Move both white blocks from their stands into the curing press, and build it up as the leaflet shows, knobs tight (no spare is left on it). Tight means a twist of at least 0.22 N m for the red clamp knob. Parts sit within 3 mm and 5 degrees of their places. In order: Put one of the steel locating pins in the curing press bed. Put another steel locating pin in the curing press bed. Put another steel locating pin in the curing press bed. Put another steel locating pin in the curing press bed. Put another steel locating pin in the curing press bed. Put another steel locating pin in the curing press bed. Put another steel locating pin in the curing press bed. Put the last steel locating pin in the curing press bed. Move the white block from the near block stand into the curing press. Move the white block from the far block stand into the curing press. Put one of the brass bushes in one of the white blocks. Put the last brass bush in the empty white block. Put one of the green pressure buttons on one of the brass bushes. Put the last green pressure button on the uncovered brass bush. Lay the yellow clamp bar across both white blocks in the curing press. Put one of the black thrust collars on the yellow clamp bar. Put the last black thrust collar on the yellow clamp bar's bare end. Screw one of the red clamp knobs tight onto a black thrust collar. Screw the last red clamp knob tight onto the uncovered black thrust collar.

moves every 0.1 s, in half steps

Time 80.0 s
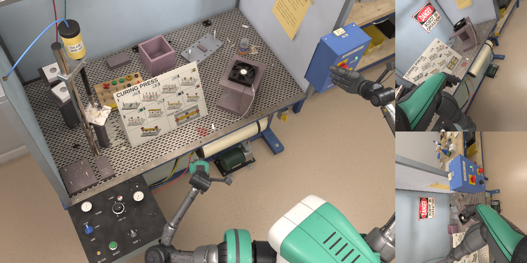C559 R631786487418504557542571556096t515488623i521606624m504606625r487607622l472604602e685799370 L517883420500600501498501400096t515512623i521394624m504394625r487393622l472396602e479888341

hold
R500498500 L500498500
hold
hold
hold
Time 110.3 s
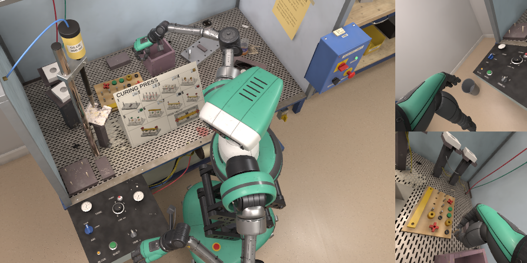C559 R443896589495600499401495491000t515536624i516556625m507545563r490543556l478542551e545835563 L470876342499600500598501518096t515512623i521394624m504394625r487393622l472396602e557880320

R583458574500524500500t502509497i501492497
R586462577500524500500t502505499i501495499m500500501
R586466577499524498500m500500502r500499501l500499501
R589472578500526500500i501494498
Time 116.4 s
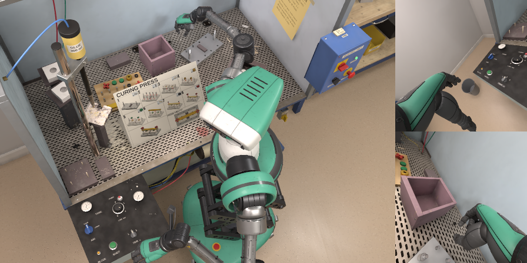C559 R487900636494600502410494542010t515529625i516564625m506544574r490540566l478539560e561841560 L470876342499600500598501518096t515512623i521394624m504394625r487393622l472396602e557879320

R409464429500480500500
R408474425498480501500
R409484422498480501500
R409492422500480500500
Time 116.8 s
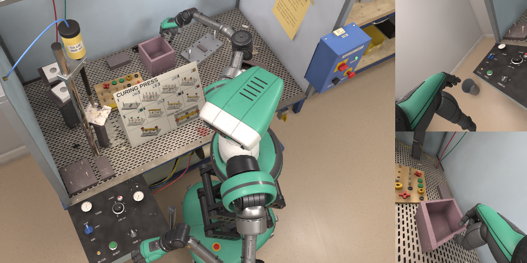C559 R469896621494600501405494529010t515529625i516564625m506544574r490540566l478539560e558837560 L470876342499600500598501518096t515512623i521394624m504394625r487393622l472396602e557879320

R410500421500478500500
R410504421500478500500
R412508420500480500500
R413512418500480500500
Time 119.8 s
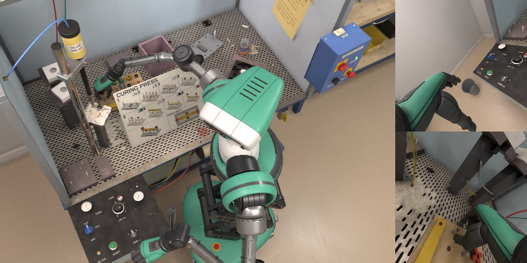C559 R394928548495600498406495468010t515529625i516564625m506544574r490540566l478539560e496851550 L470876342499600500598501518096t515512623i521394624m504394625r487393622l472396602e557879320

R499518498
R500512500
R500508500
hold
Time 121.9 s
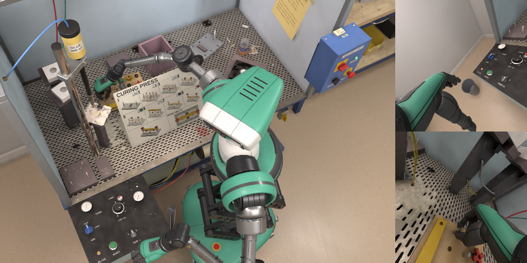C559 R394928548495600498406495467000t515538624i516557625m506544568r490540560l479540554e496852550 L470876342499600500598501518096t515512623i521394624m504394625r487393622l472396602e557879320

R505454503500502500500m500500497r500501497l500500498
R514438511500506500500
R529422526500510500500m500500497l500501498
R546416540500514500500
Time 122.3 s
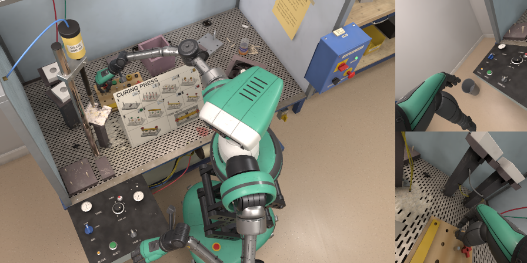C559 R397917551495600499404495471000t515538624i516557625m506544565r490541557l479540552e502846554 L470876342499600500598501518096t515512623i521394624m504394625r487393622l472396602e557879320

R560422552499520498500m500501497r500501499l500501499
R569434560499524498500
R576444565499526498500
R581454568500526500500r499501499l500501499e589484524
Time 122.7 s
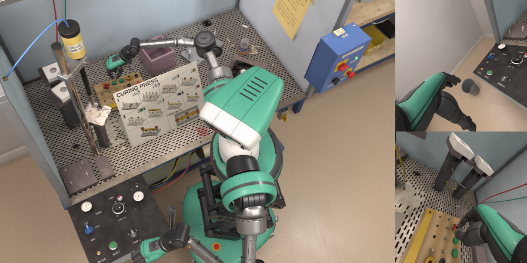C559 R412902564495600499401495489000t515538624i516557625m506545563r490542557l478541551e518841561 L470876342499600500598501518096t515512623i521394624m504394625r487393622l472396602e557879320

R582460573500526500500e589490518
R585468573499526498500e583494510
R585470573497528500500e583492505
R586478574499528498500
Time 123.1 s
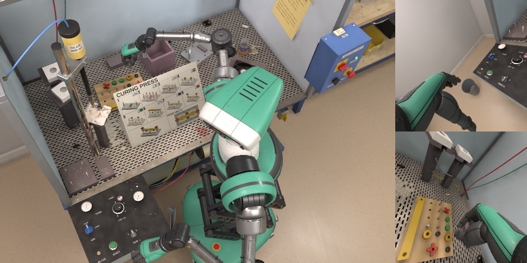C559 R429896579494600500400494508000t515538624i516557625m506545562r490542556l478542551e536839564 L470876342499600500598501518096t515512623i521394624m504394625r487393622l472396602e557879320

R586480574500528500500
R586484574502528499500
R586486574500528500500
R586490574499528498500
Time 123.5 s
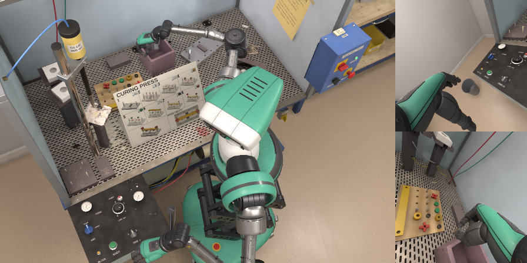C559 R446893594494600501404494527000t515538624i516557625m506545562r490542556l478542551e551836562 L470876342499600500598501518096t515512623i521394624m504394625r487393622l472396602e557879320

R586494577499530498500e556498486
R586498577502530499500
R587502576502528499500
R586504574500528500500
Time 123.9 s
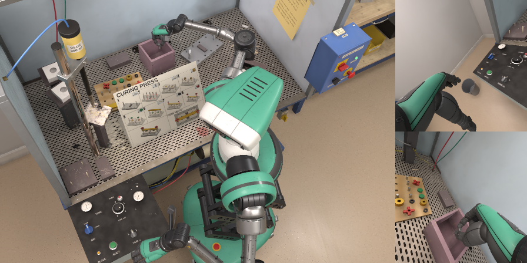C559 R464892610495600502412494546000t515538624i516557625m506545562r490542556l478542551e561835559 L470876342499600500598501518096t515512623i521394624m504394625r487393622l472396602e557879320

R586506574500528500500
R586510574500530500500t503512496r500501500
R586514574500530500500
R586520574500528500500
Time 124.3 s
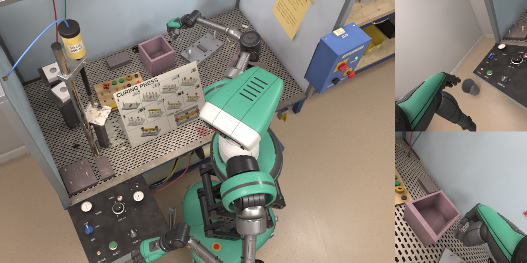C559 R481895625495600503423494564000t516538624i516557625m506545562r490543556l478542550e567835557 L470876342499600500598501518096t515512623i521394624m504394625r487393622l472396602e557879320

R586524574502528499500
R583528574502528499500e507516497
R581534571502528499500
R578544568500526500500
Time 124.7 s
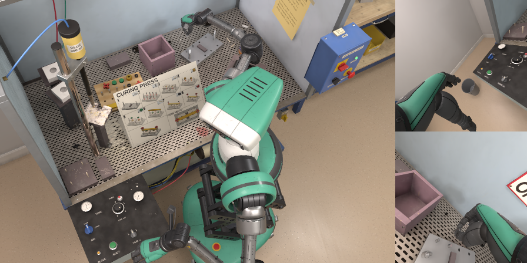C559 R496900638496600504435495576000t516538624i516557625m506545562r490543556l478542550e569838556 L470876342499600500598501518096t515512623i521394624m504394625r487393622l472396602e557880320

R577552566500526500500
R569562560502522499500
R559570550502520499500
R540568537502514499500
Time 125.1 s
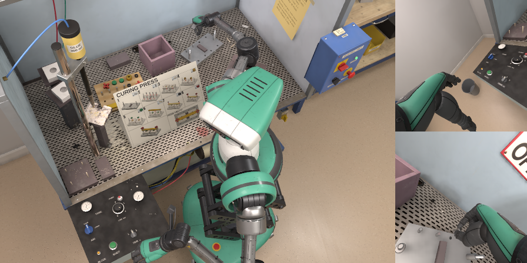C559 R511914652497600504449495586000t517538624i516557625m506545562r490543556l478542550e565844558 L470876342499600500598501518096t515512623i521394624m504394625r487393622l472396602e557880320

R525560524502510499500
R512546511
R505534503
R501522502
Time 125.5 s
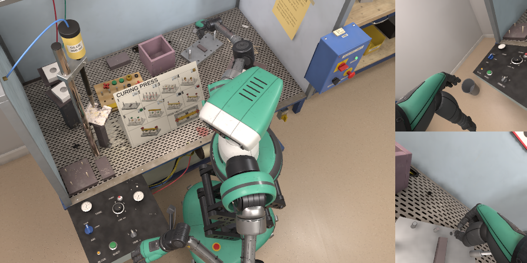C559 R514923654497600504452495587000t517538624i516557625m506545562r490543556l478542550e562850558 L470876342499600500598501518096t515512623i521394624m504394625r487393622l472396602e557880320

R500512500
R500506500
hold
hold
hold
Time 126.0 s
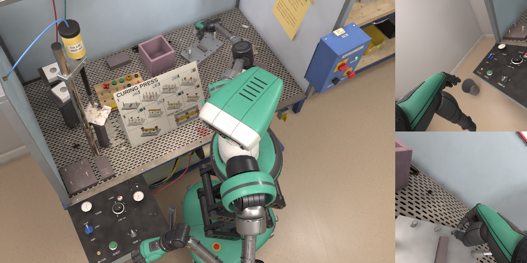C559 R514925654497600505452495587000t517538624i516557625m506545562r490543556l478542550e561851559 L470876342499600500598501518096t515512623i521394624m504394625r487393622l472396602e557880320

R500504497
R500508497
R502510499
R501508502t500512496
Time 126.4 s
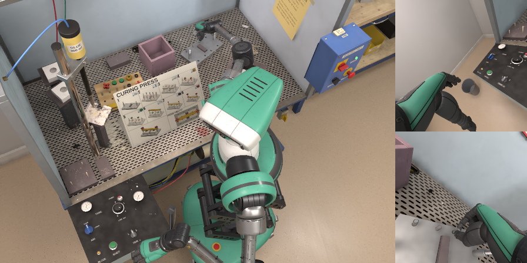C559 R514926654497600505452495587000t516538624i516557625m506545562r490543556l478542550e561852558 L470876342499600500598501518096t515512623i521394624m504394625r487393622l472396602e557880320

R501508502
R501508502
hold
hold
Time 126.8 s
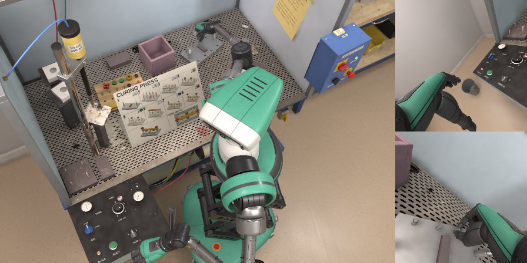C559 R514928654497600505452495587000t516538624i516557625m506545562r490543556l478542550e560853558 L470876342499600500598501518096t515512623i521394624m504394625r487393622l472396602e557880320

hold
R500504500
R500510500
R500514500
R500512500t501509497i501491497
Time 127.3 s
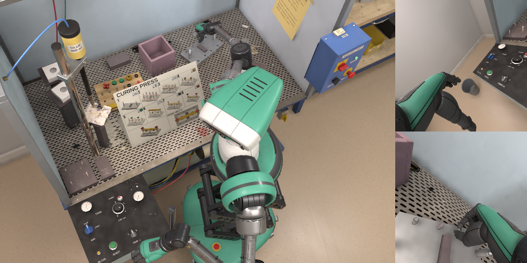C559 R514929654497600505452495587000t516538624i516557625m506545562r490543556l478542550e559854558 L470876342499600500598501518096t515512623i521394624m504394625r487393622l472396602e557880320

R502508499t500503499i500497499
Rt500499500i500501500
Rt500499500i500501500
Rt500498500i500502500
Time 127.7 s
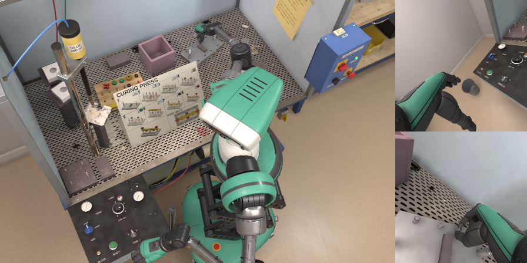C559 R514930654497600505452495587001t516536624i516559626m506545562r490543556l478542550e559855558 L470876342499600500598501518096t515512623i521394624m504394625r487393622l472396602e557880320

Rt500498500i500502500
Rt500494500i500505500m500500502r500499501l500499501
Ri499504500r500500503l501497503
Ri499502500m500499505r500499505l500499504
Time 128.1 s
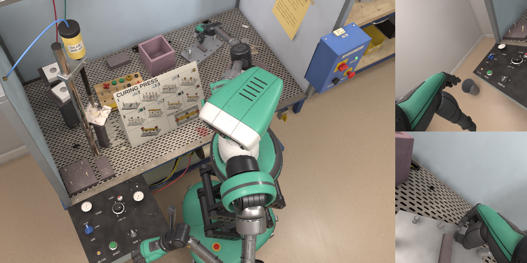C559 R514930654497600505452495587008t516531625i516563625m506545564r490543557l478540552e559855558 L470876342499600500598501518096t515512623i521394624m504394625r487393622l472396602e557880320

Rm500498508r500497505l501499503
R498498501m500500505r500498505l501499505
R498488501m500501504r500499504l501499504
R499476498i500501500m500500502l500500504
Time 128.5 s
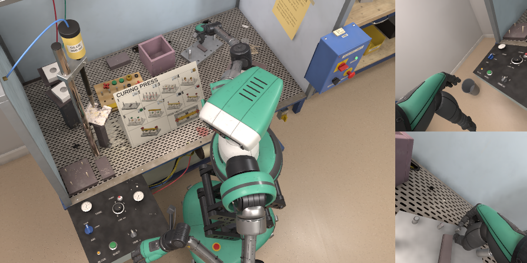C559 R514930654497600505452495587009t516530624i515564626m507544571r490540564l479539557e559854558 L470876342499600500598501518096t515512623i521394624m504394625r487393622l472396602e557880320

R497460497m500500502r500500502
R492446493500498500500m500500502
R475430482500494500500r500500501
R459420469500490500500i500499500
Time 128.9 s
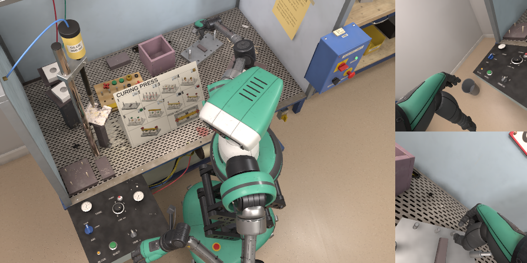C559 R512920652497600505450494586010t516530624i515565626m507544573r490540566l478539559e563848558 L470876342499600500598501518096t515512623i521394624m504394625r487393622l472396602e557880320

R439422454500486500500m500499501
R426432444500482500500
R417446436498480501500
R413456434498480501500t499500500
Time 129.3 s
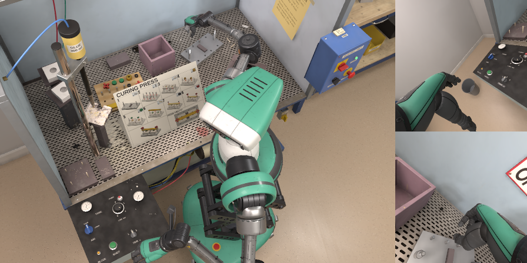C559 R498906642497600505441494580009t516530624i515564626m507543574r490540566l478539559e567838557 L470876342499600500598501518096t515512623i521394624m504394625r487393622l472396602e557879320

R409466432498478501500
R408474431499478498500
R408480431498478501500
R407484429498476501500
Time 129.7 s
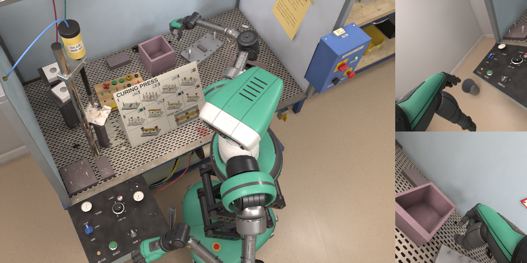C559 R480900628496600504429495570009t515530624i515564626m507543574r490540566l478539559e564834558 L470876342499600500598501518096t515512623i521394624m504394625r487393622l472396602e557879320

R407486429498476501500
R406490429500476500500
R407494429500478500500
R407500429500478500500e454510514
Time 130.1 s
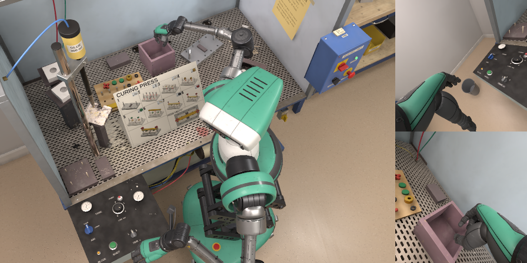C559 R461898613496600503419495558009t515530624i515564626m507543574r490540566l478539559e557834560 L470876342499600500598501518096t515512623i521394624m504394625r487393622l472396602e557880320

R406502429500478500500
R407504429498478501500
R406508429498478501500
R407510429500478500500
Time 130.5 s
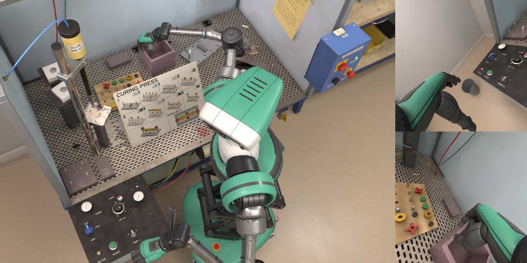C559 R442899598495600502411495545009t515530624i515564626m507543574r490540566l478539559e546836563 L470876342499600500598501518096t515512623i521394624m504394625r487393622l472396602e557880320

R408512431500478500500
R408516431500476500500
R409520429500476500500
R409524429501478502500
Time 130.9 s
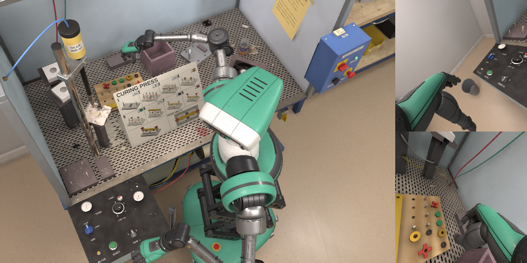C559 R423902584496600501405495529009t515530624i515564626m507543574r490540566l478539559e531838563 L470876342499600500598501518096t515512623i521394624m504394625r487393622l472396602e557880320

R411528431500480503500
R410532434498480501500
R413538434500478500500
R414544436501478502500
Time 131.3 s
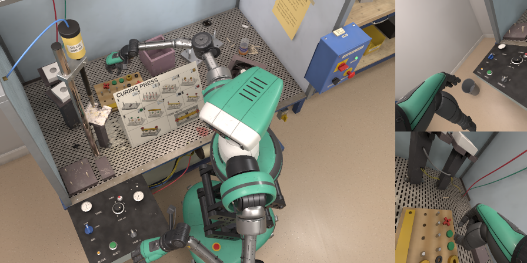C559 R407907572495600500402495517009t515530624i515564626m507543574r490540566l478539559e514843560 L470876342499600500598501518096t515512623i521394624m504394625r487393622l472396602e557880320

R424552441501482502500e417522464
R434558450501486502500
R454554465501490502500
R474550480500492500500
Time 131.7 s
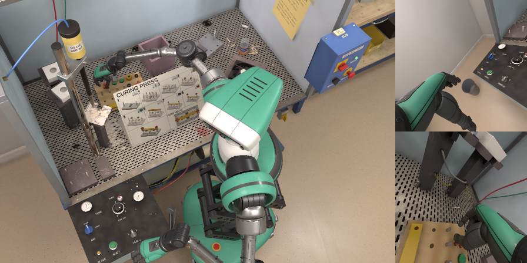C559 R392918560495600500400495505009t515530624i515564626m507543574r490540566l478539559e498848552 L470876342499600500598501518096t515512623i521394624m504394625r487393622l472396602e557879320

R488538492
R495528497
R499516498
R500508500
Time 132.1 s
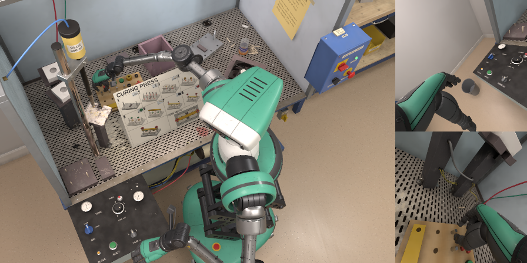C559 R390925558495600499400495502009t515530624i515564626m507543574r490540566l478539559e495851549 L470876342499600500598501518096t515512623i521394624m504394625r487393622l472396602e557880320

hold
hold
hold
R497506500
R497516500
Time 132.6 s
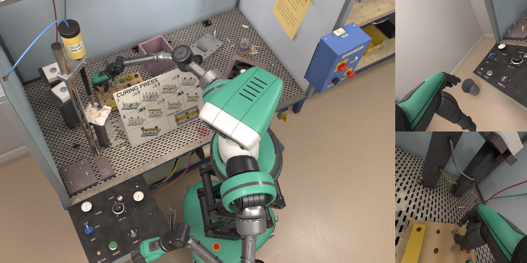C559 R390926558495600500400495502009t515530624i515564626m507543574r490540566l478539559e495851549 L470876342499600500598501518096t515512623i521394624m504394625r487393622l472396602e557880320

R497520500
R500520500
R500514500
R501508502
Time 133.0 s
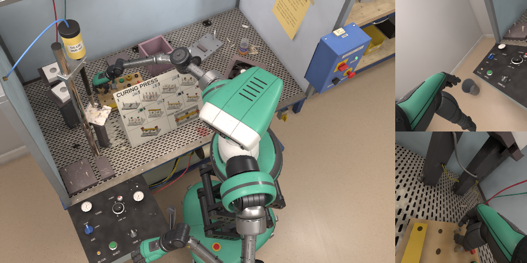C559 R389930558495600500400495502009t515530624i515564626m507543574r490540566l478539559e494853548 L470876342499600500598501518096t515512623i521394624m504394625r487393622l472396602e557880320

R500504500
hold
hold
Rt500503500i500497500
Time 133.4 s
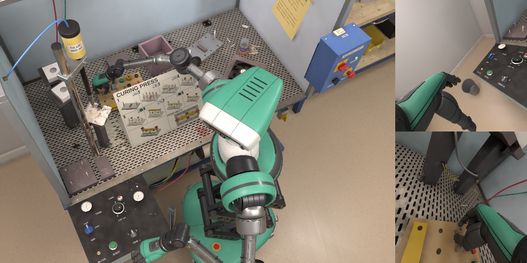C559 R389931558495600500400495502009t515530624i515564626m507543574r490540566l478539559e493853548 L470876342499600500598501518096t515512623i521394624m504394625r487393622l472396602e557880320

Rt500505500i500495500
Rt500505500i500494500
Rt500505500i500494500
Rt500505500i501494500
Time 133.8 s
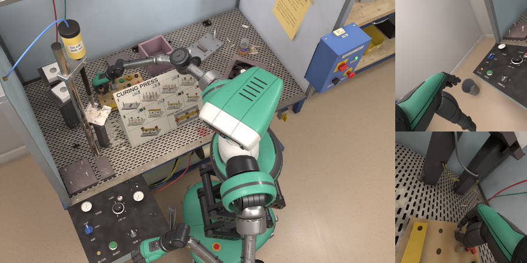C559 R389931558495600500400495502000t515535625i516558626m507543574r490540566l478539559e493853548 L470876342499600500598501518096t515512623i521394624m504394625r487393622l472396602e557880320

Rt500501500i500497500
Rt501505498i501494498m500500499
Rt501510496i502489495m500500497r500500497l501500497
Rt501514495i502487494
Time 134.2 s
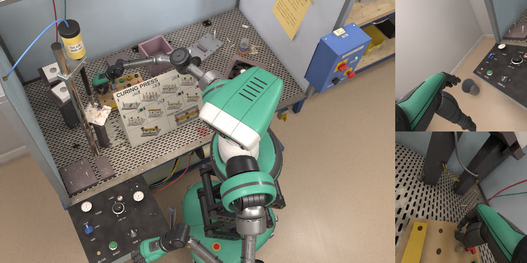C559 R389931558495600500400495502000t515536624i516556625m507543572r490540564l479539558e493853548 L470876342499600500598501518096t515512623i521394624m504394625r487393622l472396602e557880320

R500494500i502488495m500500497r500500497
R500490500i502488496m500500497r500500497l501501498
R500482500t502513496m500500497l501501498
R501474502m500500497r500500497l500500498
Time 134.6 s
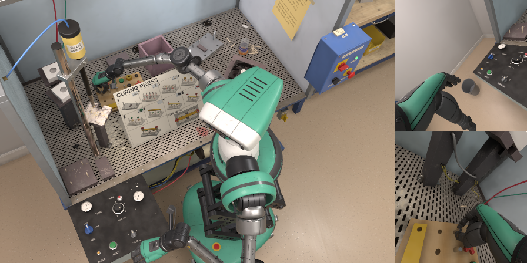C559 R389929558495600500400495502000t515536624i516556625m507543569r490540561l479540555e494852548 L470876342499600500598501518096t515512623i521394624m504394625r487393622l472396602e557880320

R504460505m500500497r500500497l500500498
R508446507500502500500
R524432517500506500500i502487495m500500497r500501497l500501498
R540420530500510500500
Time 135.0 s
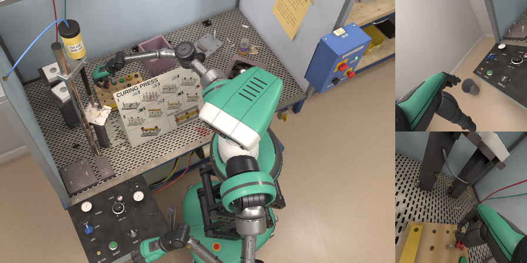C559 R392917561495600500400495505000t515537624i516556626m507544565r490541558l479541553e498848552 L470876342499600500598501518096t515512623i521394624m504394625r487393622l472396602e557880320

R556420544500514500500
R568428553500518500500m500501498r500501499l500501499
R578440561500520500500
R582450563499520498500
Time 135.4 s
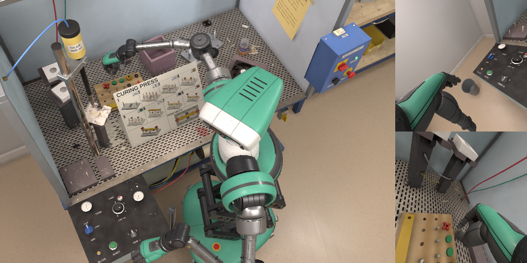C559 R406904572494600501402494517000t515536624i516556625m507545563r490542556l478542551e514842560 L470876342499600500598501518096t515512623i521394624m504394625r487393622l472396602e557879320

R584458566499522498500r499501499
R585464567499522498500
R588470568499522498500e581490511
R589474569500522500500e578494507
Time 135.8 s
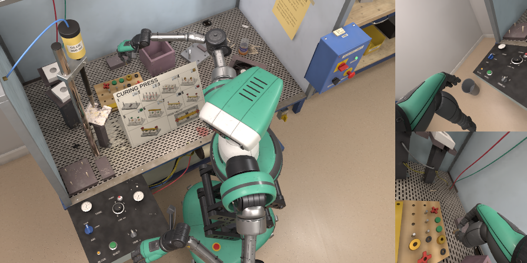C559 R423897585495600502406494532000t515536624i516556625m507545563r489542556l478542551e530838563 L470876342499600500598501518096t515512623i521394624m504394625r487393622l472396602e557880320

R589478569500524500500e574492502
R589482569499524498500e568492499
R589484569499524498500
R588486570500524500500
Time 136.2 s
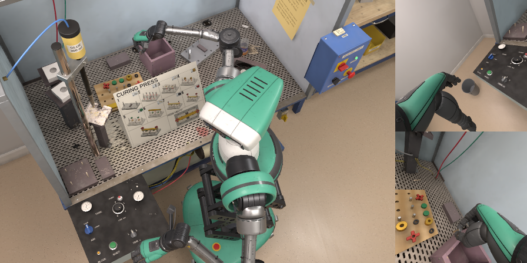C559 R441893599495600502412494548000t515536624i516556625m507545563r489542556l478542551e545837563 L470876342499600500598501518096t515512623i521394624m504394625r487393622l472396602e557879320

R591492571500524500500
R591494571500522500500
R591496571499522498500
R589498572500524497500e544504488
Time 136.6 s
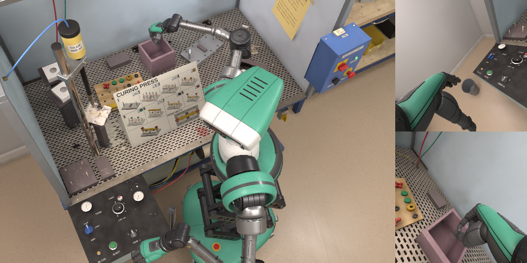C559 R460892614495600503421495561000t515536624i516556625m507545563r489542556l478542551e556835561 L470876342499600500598501518096t515512623i521394624m504394625r487393622l472396602e557879320

R589502569502524499500e541506487
R589504569500524500500
R591508571500524500500
R588510570500524500500
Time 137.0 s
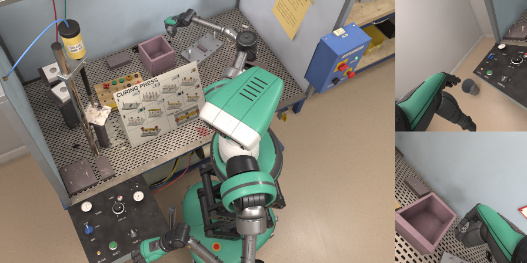C559 R478894628496600503433495574000t515536624i516556625m507545563r489542556l478542551e563836559 L470876342499600500598501518096t515512623i521394624m504394625r487393622l472396602e557879320

R589514569502522499500
R589516569502522499500
R588522568500524500500
R587526569500524500500
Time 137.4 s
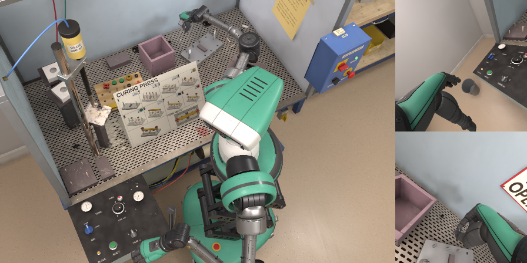C559 R496898642497600504446495584000t515536624i516556625m507545563r489542556l478542551e566837557 L470876342499600500598501518096t515512623i521394624m504394625r487393622l472396602e557879320

R585532567500522500500
R584538566502522499500
R582548563502522499500
R576556559502520499500
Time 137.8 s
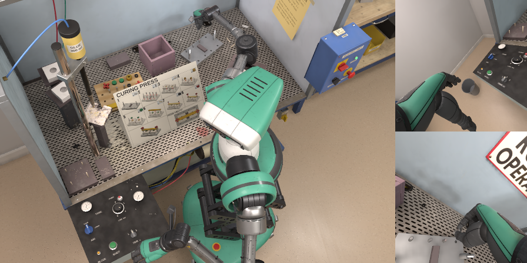C559 R513906656497600504459495591000t515536624i516556625m507545563r489542556l478542551e564841558 L470876342499600500598501518096t515512623i521394624m504394625r487393622l472396602e557879320

R564564551502518499500
R551568541502514499500
R533562528502510499500
R519554518
